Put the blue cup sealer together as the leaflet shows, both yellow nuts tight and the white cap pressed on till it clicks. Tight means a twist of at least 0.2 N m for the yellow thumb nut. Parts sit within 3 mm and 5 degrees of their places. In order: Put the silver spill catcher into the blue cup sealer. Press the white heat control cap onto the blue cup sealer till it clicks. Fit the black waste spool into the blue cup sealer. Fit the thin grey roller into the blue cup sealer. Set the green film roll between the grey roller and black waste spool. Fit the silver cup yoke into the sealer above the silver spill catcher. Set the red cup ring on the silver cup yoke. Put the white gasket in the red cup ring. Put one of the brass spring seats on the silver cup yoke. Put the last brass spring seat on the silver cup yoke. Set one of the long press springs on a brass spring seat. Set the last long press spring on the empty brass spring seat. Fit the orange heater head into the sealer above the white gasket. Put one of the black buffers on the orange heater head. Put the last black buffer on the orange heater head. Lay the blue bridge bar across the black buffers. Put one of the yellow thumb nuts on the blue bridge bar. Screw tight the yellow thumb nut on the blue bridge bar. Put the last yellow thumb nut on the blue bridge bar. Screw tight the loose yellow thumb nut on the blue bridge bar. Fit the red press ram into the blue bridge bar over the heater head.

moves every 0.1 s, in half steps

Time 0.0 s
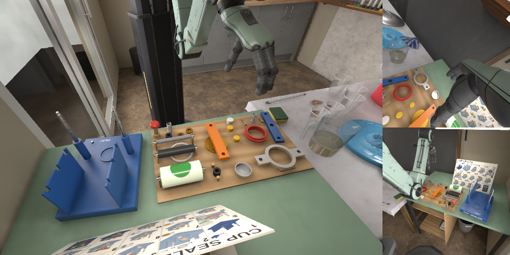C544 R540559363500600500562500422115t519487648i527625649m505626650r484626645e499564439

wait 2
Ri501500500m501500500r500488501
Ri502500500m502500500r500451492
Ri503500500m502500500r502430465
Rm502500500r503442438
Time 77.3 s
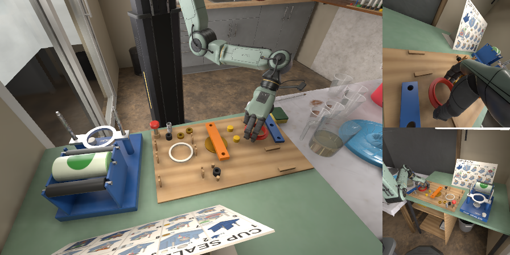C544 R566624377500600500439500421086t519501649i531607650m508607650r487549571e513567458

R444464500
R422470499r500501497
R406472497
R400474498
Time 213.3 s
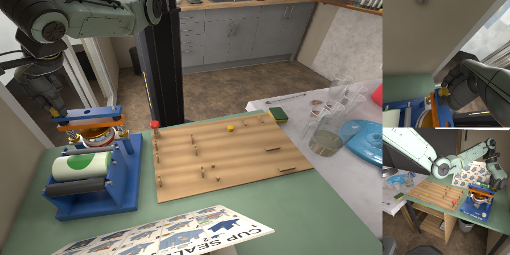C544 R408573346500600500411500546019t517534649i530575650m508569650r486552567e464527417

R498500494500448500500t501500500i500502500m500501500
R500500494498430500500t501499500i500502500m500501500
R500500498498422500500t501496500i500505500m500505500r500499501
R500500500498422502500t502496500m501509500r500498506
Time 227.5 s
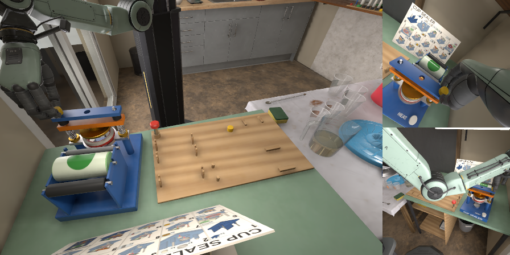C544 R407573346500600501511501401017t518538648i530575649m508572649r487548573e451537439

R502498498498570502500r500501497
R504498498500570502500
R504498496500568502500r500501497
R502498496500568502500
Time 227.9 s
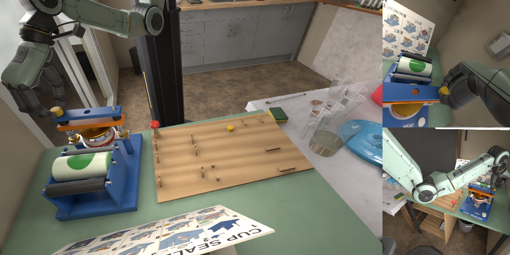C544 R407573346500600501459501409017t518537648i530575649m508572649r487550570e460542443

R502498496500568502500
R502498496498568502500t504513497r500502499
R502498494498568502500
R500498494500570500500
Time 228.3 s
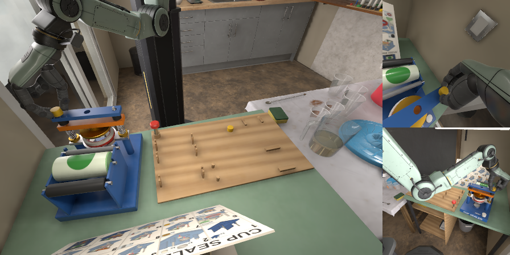C544 R407573346500600500419500441017t518537649i530575649m508571649r487552568e465542441

R500498494500572500500
R500498494500574502500
R498498494502576502500
R498498494502580500500
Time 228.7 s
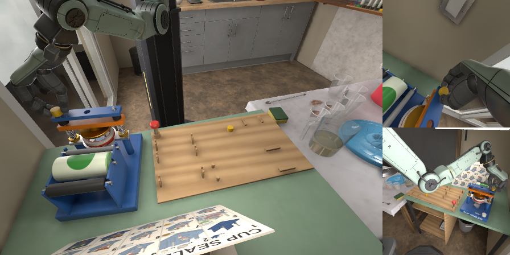C544 R408573346500600500400500494017t518537649i530575649m508571649r487552568e466537430

R498496494500582500500t505514496m499497499
R496496494502572502500
R496496494502558502500
R496496496500536502500
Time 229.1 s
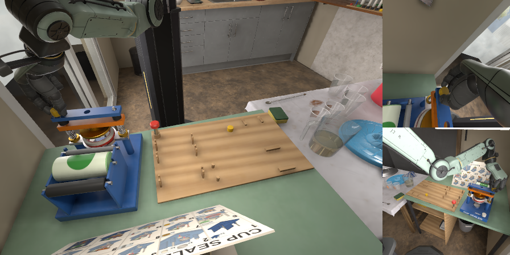C544 R408573346500600500411500546017t518537648i530575649m507572649r487552568e464527417

R494496496500514500500
R494496498500504500500t506513497
hold
R498500500500500500500
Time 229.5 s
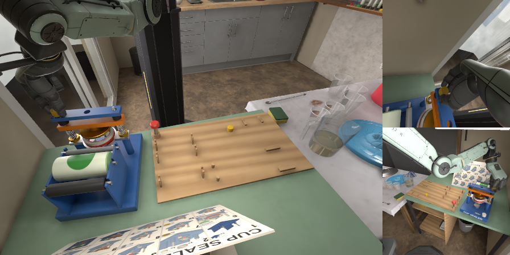C544 R408573346500600500414500551017t518537649i530575649m507571649r487552568e463526415

hold
R498500498
hold
R500500500
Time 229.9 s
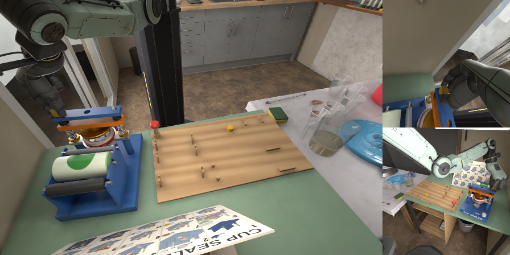C544 R408573346500600500414500551016t520538649i530575649m507571649r487552568e463526415

hold
hold
hold
hold
R500500500
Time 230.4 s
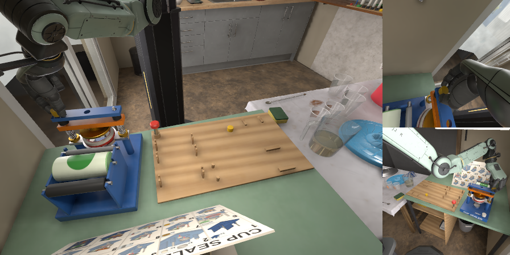C544 R408573346500600500414500551016t520538649i531576649m507571649r487552568e463526415

hold
hold
hold
R494498498500496500500t501508498i499495499m500498500
R492496496500492500500t500502500i500499500m500499500
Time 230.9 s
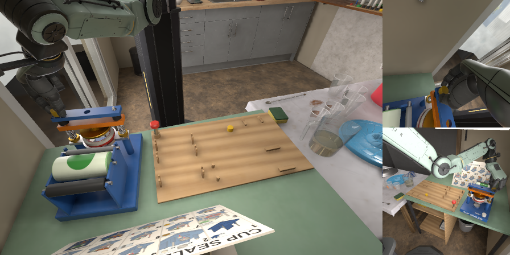C544 R408573346500600500413500550016t520538649i530576649m507571649r487552568e463526415

R492496496500478502500t501500500i500501500m500501500
R494498496500460502500t501500500
R496500496500440500500t501501499i500502500m500501499
R498500498498426500500t501501499i500502500m500501499
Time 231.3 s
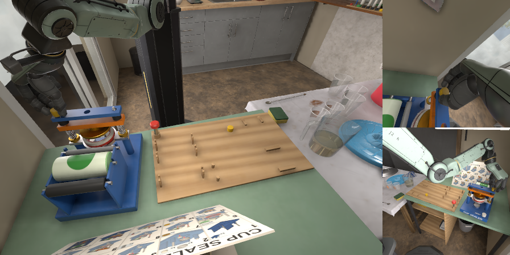C544 R407573345500600501402500522021t520535649i531577649m507573649r487552568e465532422

R500500502498422500500t501499499i500504500m500503499
R500498502500422500500i500502500m500503500
R500500502500424500500i500501500
R500502502498428500500i500498500
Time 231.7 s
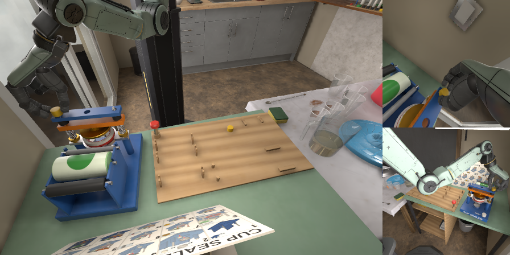C544 R407572345500600501407500463026t521533648i531580649m507576649r487552568e466540436

R500502502498432500500m500499500
R500500500498434498500
R500500500498434498500
R498502502500432498500
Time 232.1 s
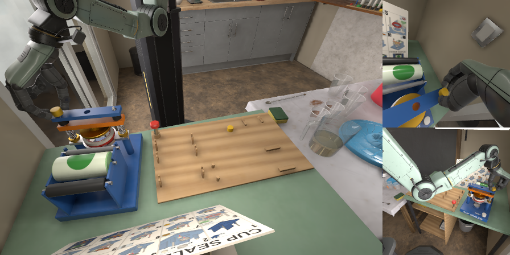C544 R407572345499600500438500422025t521533648i531578649m507576649r487552568e463543442

R498502502500432498500
R500500500498432498500
R500500500498432498500
R500502500500432498500
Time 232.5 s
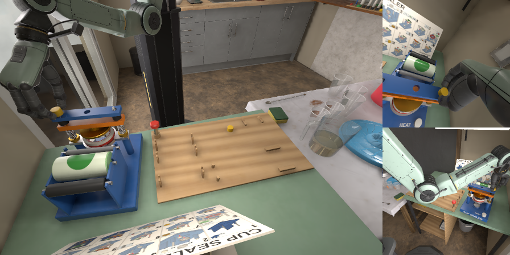C544 R407572345499600500486500401025t521533648i531578649m507575649r487552568e456541442

R500502500500428498500
R502500500500424498500t499500500i500501500m501502501r500498506
R500500500502422498500t499503500i500497500m501498501r500496512
R500500500502420498500t499504501m501497501
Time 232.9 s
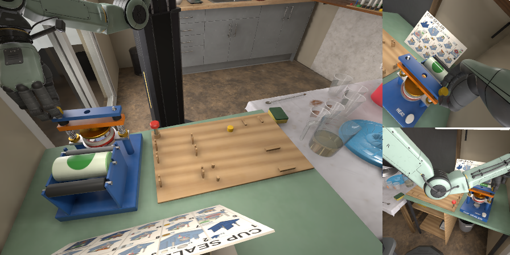C544 R407573345498600500542500409024t520534648i531578650m508576650r487549574e445533435

R502498502502424496500t499504500m500496500
R502498502502434496500t499500500i500501500m500499500
R502498500500460498500t500504499i500499500m500499499
R502498502500506498500t501509497i499496499m500497498r500500497
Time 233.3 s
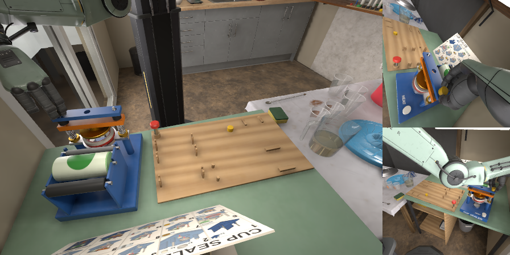C544 R407573345499600500577500436021t520536649i531577650m508573650r487548580e437522425

R502498502502544500500t501511497i499495499m500496498r500500496
R504498502502568500500
R504498500500578500500t502510497i499495498m500496498r500500496
R502498500498580500500
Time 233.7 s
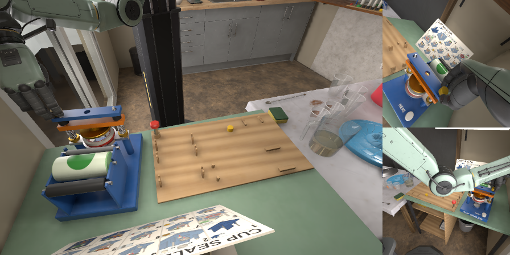C544 R407573345500600501543501410017t518538648i530576650m508572649r487548575e445532434

R502498500498578500500t503511497i500495498m500495498r500500497
R504498498500576500500i500495499r500501497
R504498498500572502500
R502498498498570502500m499496499r500501497
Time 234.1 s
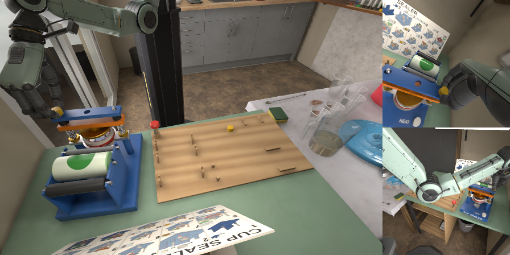C544 R407573346500600501487501401017t519537648i531575649m508572649r487549571e456540442

R502498498498568502500
R502498496500568502500t503512497r500501498
R502498496500570502500
R502498496500568502500r500502499
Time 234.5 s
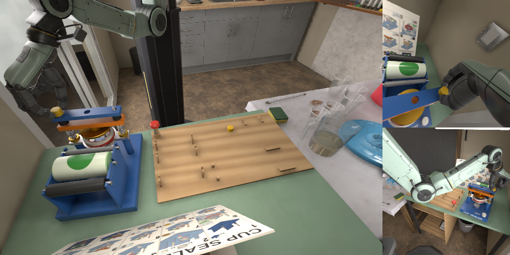C544 R407573346500600500439500421017t518537648i531575649m508571649r487550569e463543443

R502498494500568500500
R500498494500568500500
R500498494500570502500
R500496494500574502500
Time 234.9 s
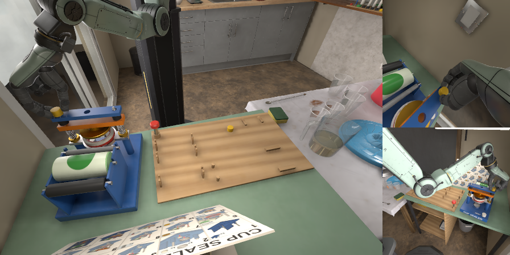C544 R407573346501600500410501456017t518537648i531575649m508571649r487552568e466541437

R498496494502576502500
R498498494502580502500
R498496494500582502500
R498496496500574500500t506513497i499496499r500500499
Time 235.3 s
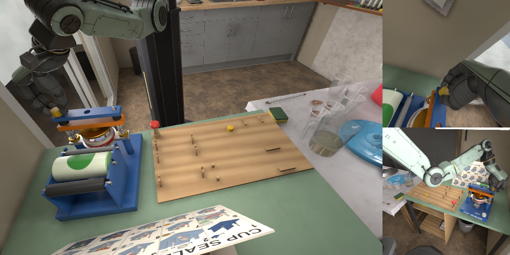C544 R408573346500600500401500514017t518537648i531574649m507571649r487552568e466533424

R496496496502562500500t506512497
R496496496502540500500t502506499i499498500m500498500
R496496496500512502500t499500500i501500500m500500499r500500501
R496496496500488500500t500499500m500501500
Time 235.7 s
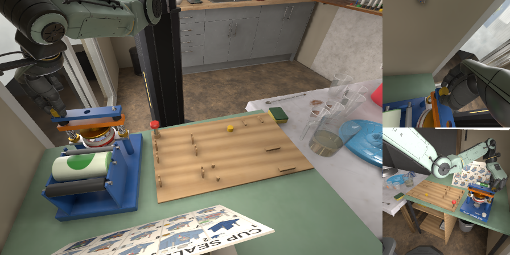C544 R408573346500600500413500549018t517536648i531575650m507572649r487552567e463526415

R496498498500468500500i500501500
R496498498500448500500t501500500i500502500m500501500
R500500498500430500500t500499500i500503500m500501500
R500500500500422500500t500498500m500503500
